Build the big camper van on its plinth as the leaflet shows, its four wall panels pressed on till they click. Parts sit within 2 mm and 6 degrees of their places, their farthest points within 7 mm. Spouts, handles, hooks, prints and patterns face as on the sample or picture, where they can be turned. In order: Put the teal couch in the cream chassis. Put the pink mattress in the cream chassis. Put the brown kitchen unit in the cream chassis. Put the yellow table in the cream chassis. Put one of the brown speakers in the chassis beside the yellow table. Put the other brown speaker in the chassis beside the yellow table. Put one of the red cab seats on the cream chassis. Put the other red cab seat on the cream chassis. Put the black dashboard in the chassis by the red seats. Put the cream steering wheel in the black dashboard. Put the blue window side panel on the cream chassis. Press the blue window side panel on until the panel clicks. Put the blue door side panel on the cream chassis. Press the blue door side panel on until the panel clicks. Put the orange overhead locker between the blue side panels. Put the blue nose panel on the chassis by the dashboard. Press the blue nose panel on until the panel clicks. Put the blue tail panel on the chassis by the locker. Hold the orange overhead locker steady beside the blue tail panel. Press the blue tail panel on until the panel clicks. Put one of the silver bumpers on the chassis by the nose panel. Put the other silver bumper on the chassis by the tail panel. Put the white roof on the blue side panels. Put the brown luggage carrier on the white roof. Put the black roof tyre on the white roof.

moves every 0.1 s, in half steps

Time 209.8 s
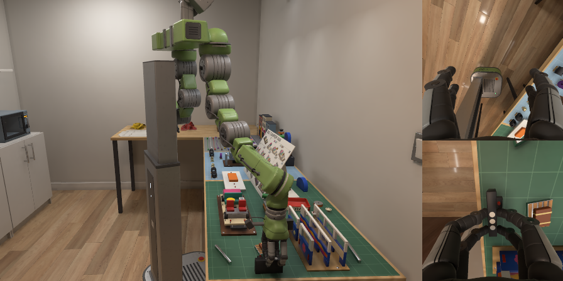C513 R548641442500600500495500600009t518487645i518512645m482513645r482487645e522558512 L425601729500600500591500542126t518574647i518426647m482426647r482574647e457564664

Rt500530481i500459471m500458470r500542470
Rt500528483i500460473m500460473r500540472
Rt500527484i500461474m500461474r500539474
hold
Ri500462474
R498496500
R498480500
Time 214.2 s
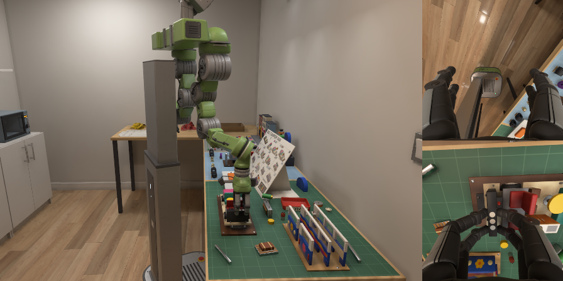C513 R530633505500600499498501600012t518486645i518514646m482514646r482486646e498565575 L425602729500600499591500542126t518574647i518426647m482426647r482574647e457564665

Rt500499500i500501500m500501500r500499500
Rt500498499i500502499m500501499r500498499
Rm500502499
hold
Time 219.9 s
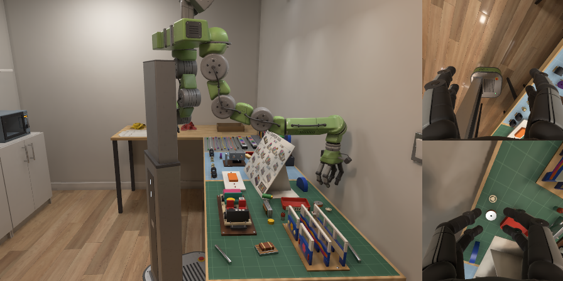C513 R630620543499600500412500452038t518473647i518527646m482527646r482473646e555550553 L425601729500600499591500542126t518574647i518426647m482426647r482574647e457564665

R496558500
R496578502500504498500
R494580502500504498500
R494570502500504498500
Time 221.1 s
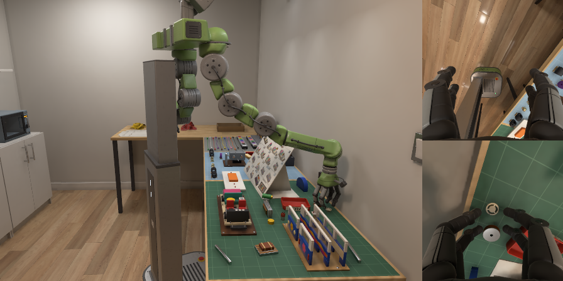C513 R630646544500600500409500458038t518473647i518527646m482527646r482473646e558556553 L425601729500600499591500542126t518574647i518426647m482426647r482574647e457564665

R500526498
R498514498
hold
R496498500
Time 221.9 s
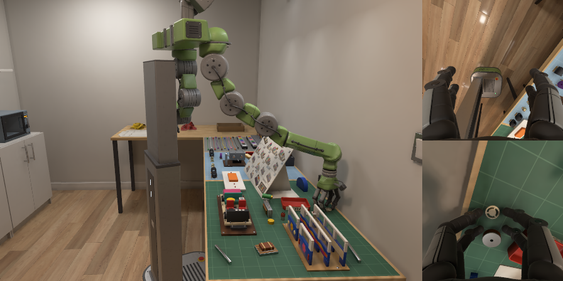C513 R630649544500600500409500458032t518477647i518525646m482524646r482476646e560556553 L425601729500600499591500542126t518574647i518426647m482426647r482574647e457564665

Rt500505500i500496500m500496500r500505500
Rt500505500i500496500m500496500r500505500
Rt500503500m500496500
Ri500496500m500496500r500503500
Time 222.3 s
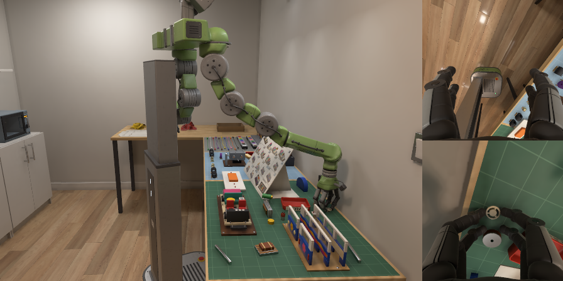C513 R630649544500600500409500458024t518481647i518521646m482519646r482481646e560556553 L425601729500600499591500542126t518574647i518426647m482426647r482574647e457564665

Rt500503499i500497499m500497499r500503499
Rt500505498i500494498m500495498r500506498
Rt500504499i500496499m500497499r500504499
Rt500505499i500495499m500497499r500503499
Ri500494499r500502500
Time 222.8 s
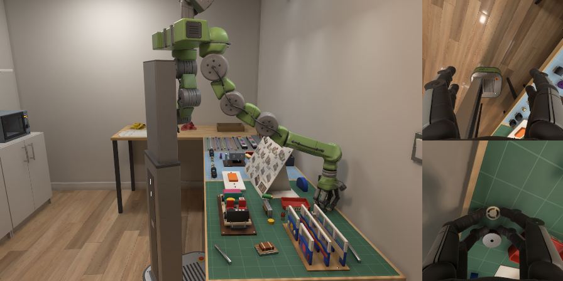C513 R630649544500600500409500458022t518482646i518521646m482515645r482486645e560556553 L425601729500600499591500542126t518574647i518426647m482426647r482574647e457564665

Rm500498500
Ri500493498r500502500
Ri500494499m500500501r500501500
R498496500t500503499r500499500
R498478500500502500500i500495499m500501500
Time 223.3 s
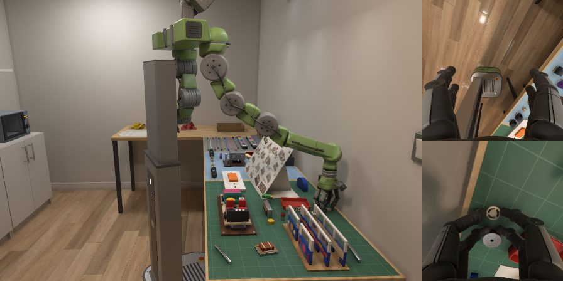C513 R630649544500600500409500458022t518483647i518520647m482514645r482487645e560556553 L425601729500600499591500542126t518574647i518426647m482426647r482574647e457564665

R498454498500506500500m500501500
R498420498500520500500t500502499i500496498m500502500r500498500
R492394494500532500500i500497499m500502501r500498501
R471390480500542500500m500502501r500497501
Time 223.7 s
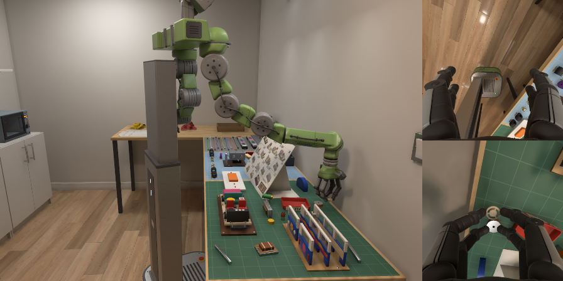C513 R630633543501600500404501470022t518482647i518520646m482516645r482485645e554556554 L425601729500600499591500542126t518574647i518426647m482426647r482574647e457564665

R444406461500550502500t500504499i500495499m500499500r500501500
R421442445500554502500t500506499i500492498m500496499r500504499
R404474432500558502500t500506498i500491497m500495498r500505498
R397494426500560504500t500505499i500493498m500498499r500502499
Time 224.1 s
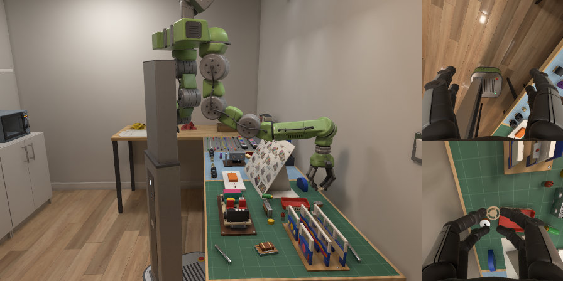C513 R614619533501600500400501509021t518483647i518520646m482514645r482487645e539558552 L425601729500600499591500542126t518574647i518426647m482426647r482574647e457564665

R395500426500562504500t500503499i500495498m500501500r500499500
R393502428500564502500t500502499i500496499m500503501r500497501
R392502430500566502500i500497499m500504501r500497501
R386502441500566502500t500502499r500497501
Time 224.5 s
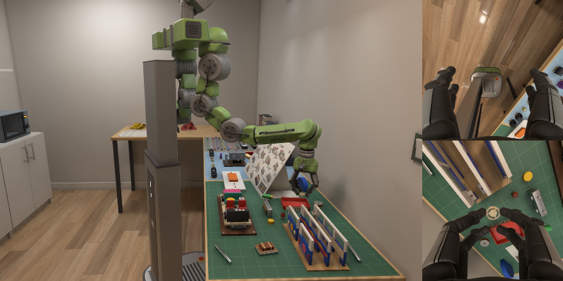C513 R592619517501600500415501553022t518482647i518520646m482515645r482486645e523562551 L425601729500600499591500542126t518574647i518426647m482426647r482574647e457564665

R381502453498564502500i500498500m500503501
R376502467498564504500t500503499i500496499m500499500r500500501
R375502480500562504500t500505498i500493498m500496499r500503499
R373502488500560502500r500504499
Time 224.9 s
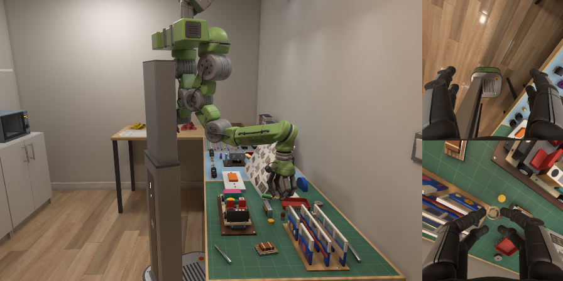C513 R566619510500600500449500586022t518483646i518520647m482516646r482485646e507564558 L425601729500600499591500542126t518574647i518426647m482426647r482574647e457564665

R371502490500556502500t500505499r500503499
R371504490500552504500t500504499i500494498m500501500r500501500
R377506489500546504500t500503500i500495499r500498501
R395516492500536504500t500502500i500496499m500503501r500497501
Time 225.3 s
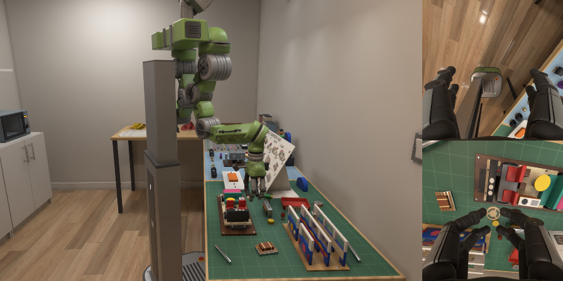C513 R540619508500600500485500599021t518483647i518520646m482514645r482487645e497564571 L425602729500600499591500542126t518574647i518426647m482426647r482574647e457564665

R420528495500526504500i500497499
R456532495500514502500m500502501r500498500
R484530497t500502499r500498500
R498518498i500498499m500502500
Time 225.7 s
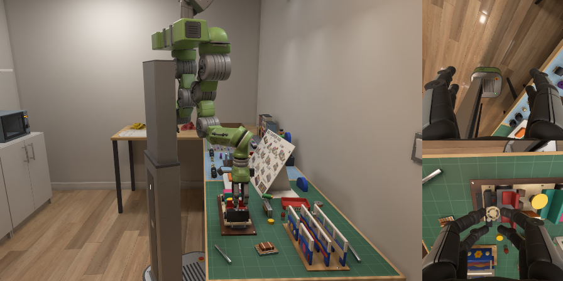C513 R529625507500600501497499600022t518482647i518520646m482516646r482485646e497564577 L425602729500600499591500542126t518574647i518426647m482426647r482574647e457564665

R500506498498500502500
hold
hold
Rt500504499i500494499m500497500r500502500
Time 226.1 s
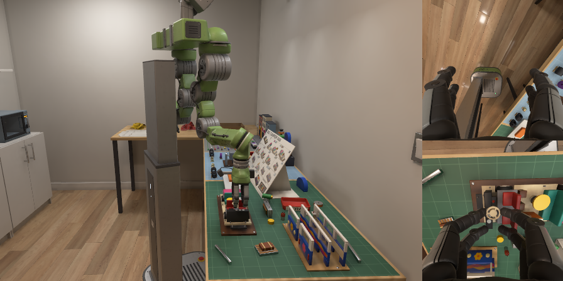C513 R529626507499600500497500600022t518482647i518521646m482518646r482484646e497565577 L425601729500600499591500542126t518574647i518426647m482426647r482574647e457564665

Ri500493498m500496499r500504499
R502502500t500505498m500496499
Rt500504499i500495499m500499500r500501500
Rt500503499i500496499m500501500r500499500
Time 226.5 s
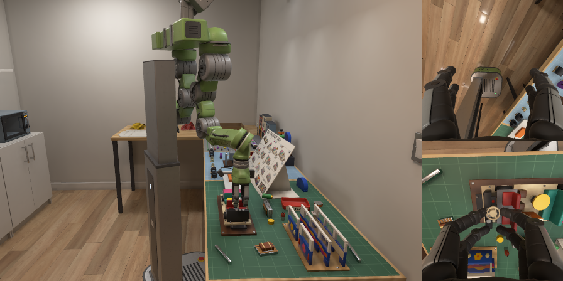C513 R529626507499600500497500600021t518483647i518520646m482514645r482487645e497565577 L425601729500600499591500542126t518574647i518426647m482426647r482574647e457564665

Ri500497500m500502501r500498501
Rt500502499
Ri500497499m500502500r500498500
Rt500501499i500497499m500502500r500498500
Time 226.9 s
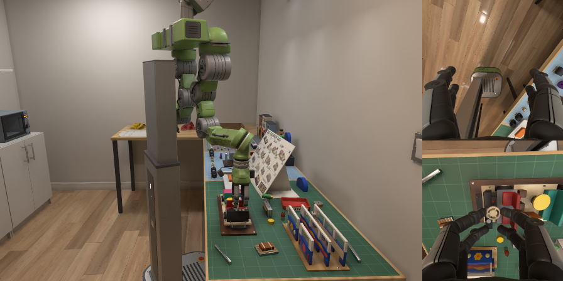C513 R529626507499600500497500600022t518483647i518521647m482516646r482485646e497565577 L425601729500600499591500542126t518574647i518426647m482426647r482574647e457564665

hold
hold
Rt500505499i500493498m500496499r500504499
Rt500508497i500488496m500491497r500509497
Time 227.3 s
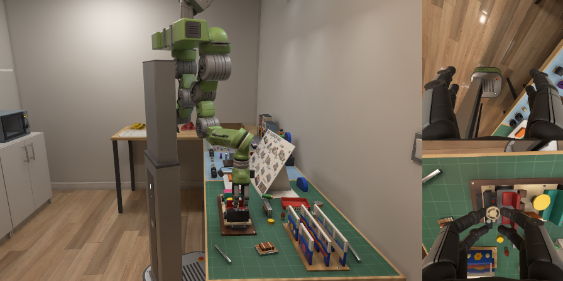C513 R529626507499600500497500600021t518483646i518520646m482516645r482485645e497565577 L425601729500600499591500542126t518574647i518426647m482426647r482574647e457564665

R496502498t500509497i500486495m500490496r500510496
R488504499500504498500t500507498i500490497m500495499r500505499
R482504499t500505499i500492498m500502501r500498501
R482504499502504498500t500504499i500494498m500505502r500495502
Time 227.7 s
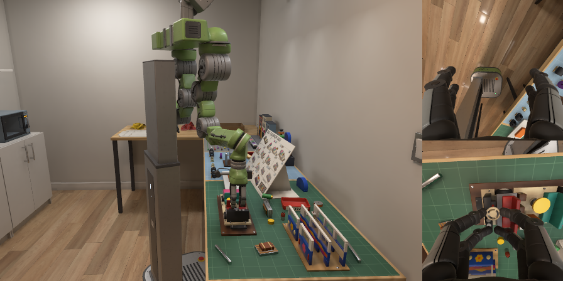C513 R526626507500600500499500600020t518483647i518520646m482510644r482491644e497565578 L425601729500600499591500542126t518574647i518426647m482426647r482574647e457564665

R486502497502504498500t500503499i500495499m500505502r500494502
Rt500503499i500496499m500505502
R498500498i500497499r500496501
Rt500502499m500503501
Ri500497499
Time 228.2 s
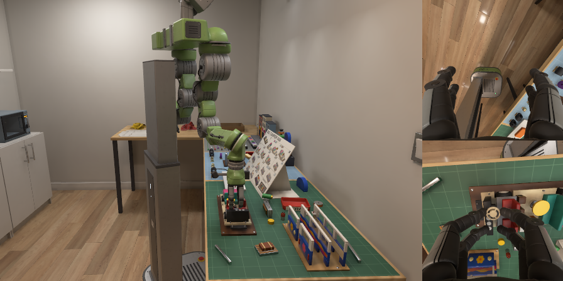C513 R525627507501600501500499600022t518483647i518520646m482516646r482485645e498565579 L425601729500600499591500542126t518574647i518426647m482426647r482574647e457564665

Ri500498499m500502500
Rr500499501
Ri500497500
Rt500504499i500494498m500497499r500502499
Ri500492498m500496499r500504499
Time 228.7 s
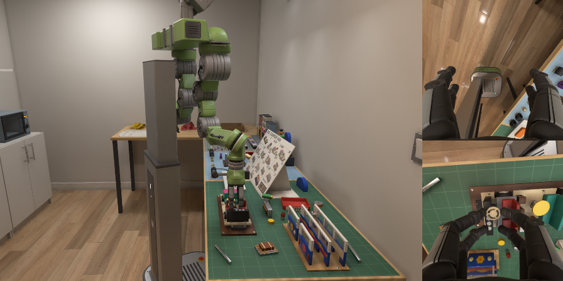C513 R525627507501600501500499600022t518483647i518521647m482517646r482484646e498565579 L425601729500600499591500542126t518574647i518426647m482426647r482574647e457564665

Ri500494498m500497499r500503499
Rt500503499i500495499m500499500r500501500
Ri500497499m500501500r500498500
Rm500502501r500498501
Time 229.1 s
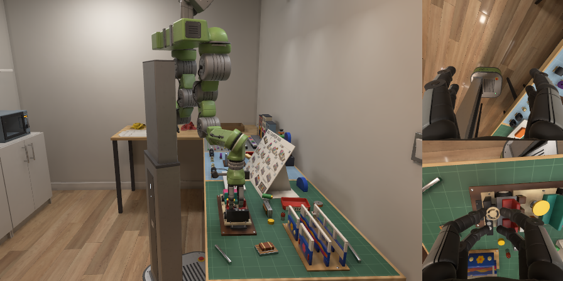C513 R525627507501600501500499600021t518483647i518520646m482515645r482486645e498565579 L425601729500600499591500542126t518574647i518426647m482426647r482574647e457564665

Rt500502500r500498501
Ri500497500m500502501r500498501
R500500500498500498500
Ri500498500
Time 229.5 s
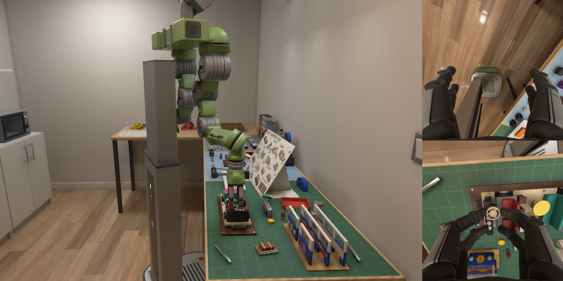C513 R525627507502600500500500600022t518483647i518521647m482517646r482484646e498564579 L425601729500600499591500542126t518574647i518426647m482426647r482574647e457564665

Rm500501500
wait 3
Rr500499500
hold
Rt500501499
hold
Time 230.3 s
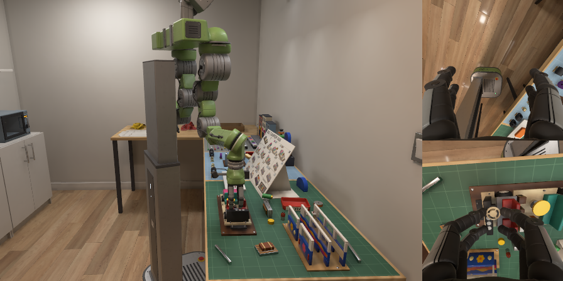C513 R525627507502600500500500600022t518482647i518521647m482517646r482483646e498564580 L425601729500600499591500542126t518574647i518426647m482426647r482574647e457564665

hold
R500502498
hold
R500502498
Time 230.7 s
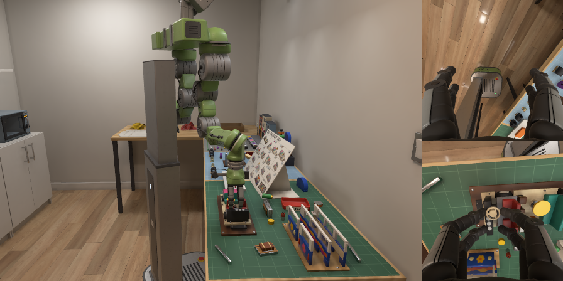C513 R524627507502600500500500600022t518482647i518521647m482517646r482483646e498565579 L425601729500600499591500542126t518574647i518426647m482426647r482574647e457564665

R500502498
R500504498
hold
hold
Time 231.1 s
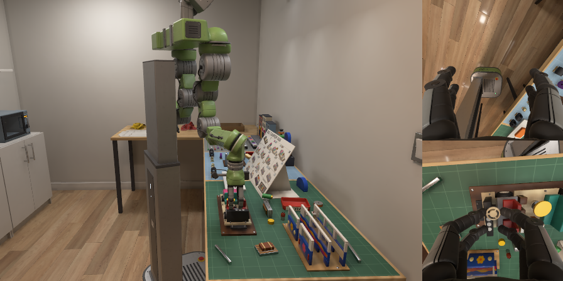C513 R524627507502600500500500600022t518482647i518521647m482517646r482483646e498565579 L425601729500600499591500542126t518574647i518426647m482426647r482574647e457564665

R500502498
R500504498
hold
hold
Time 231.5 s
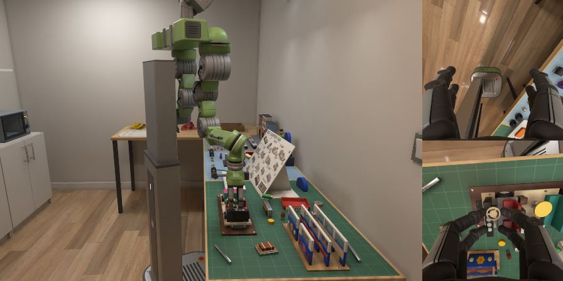C513 R524628507502600500500500600022t518482647i518521647m482517646r482483646e498565579 L425602729500600499591500542126t518574647i518426647m482426647r482574647e457564665

R500504500
hold
R502504498
hold
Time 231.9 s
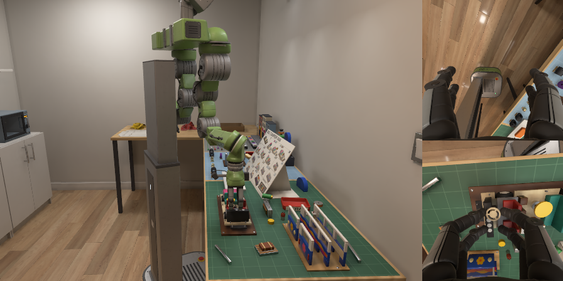C513 R524628507502600500500500600022t518482647i518521647m482517646r482483646e498565579 L425602729500600499591500542126t518574647i518426647m482426647r482574647e457564665

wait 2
Ri500499500
Rt500501500
Rt500499500i500501500m500501500r500499500
Rt500498500i500502500m500502500r500498500
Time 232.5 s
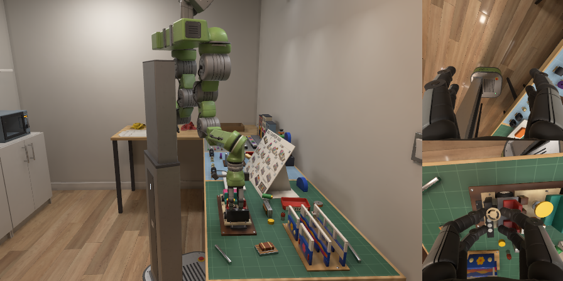C513 R524628507502600500500500600022t518482647i518521647m482518646r482483646e498565579 L425601729500600499591500542126t518574647i518426647m482426647r482574647e457564665

Rt500497500i500503500m500503500r500497500
Rt500496500i500504500m500504500r500496500
Rt500495500m500505500r500494500
hold
